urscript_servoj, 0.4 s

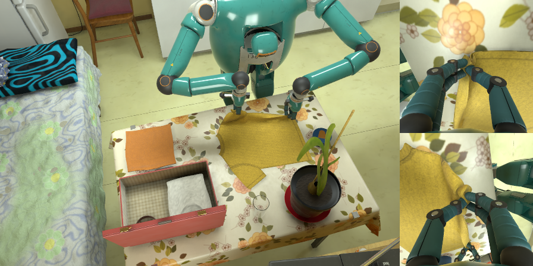R joints 50 49 -57 128 -109 98 93, 279 -138 75, -13 3 -99, -97 20 13, 0, tips 0 -6 145, 12 5 145, -12 6 148. L joints 69 44 -80 111 74 -80 -102, 330 100 30, -12 0 -99, 99 -6 -12, 0, tips 0 6 145, 12 -6 147, -12 -6 147. Torso joints 486. Base. Camera 1165 -416 1290, -55 6 -84, 18 98 -5
servoj([0.8744, 0.8520, -0.9866, 2.2292, -1.9109, 1.7071, 1.6270]) # right
rq_move(255) # right
set_thumb([0.000, -0.006, 0.145]) # right
set_index([0.012, 0.005, 0.145]) # right
set_middle([-0.012, 0.006, 0.148]) # right
servoj([1.2005, 0.7693, -1.3941, 1.9428, 1.2992, -1.3948, -1.7750]) # left
rq_move(255) # left
set_thumb([0.000, 0.006, 0.145]) # left
set_index([0.012, -0.006, 0.147]) # left
set_middle([-0.012, -0.006, 0.147]) # left
set_torso([0.486])
set_base([0.000, 0.000, 0.0000])

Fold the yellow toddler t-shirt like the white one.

servoj([0.9390, 0.8400, -0.9516, 2.0654, -1.7535, 1.7140, 1.4288]) # right
set_thumb([0.000, 0.023, 0.126]) # right
set_index([0.012, -0.015, 0.134]) # right
set_middle([-0.012, -0.021, 0.132]) # right
servoj([1.2130, 0.7426, -1.3703, 1.8300, 1.4326, -1.4281, -1.8732]) # left
rq_move(254) # left
set_thumb([0.000, -0.023, 0.126]) # left
set_index([0.012, 0.018, 0.133]) # left
set_middle([-0.012, 0.018, 0.134]) # left
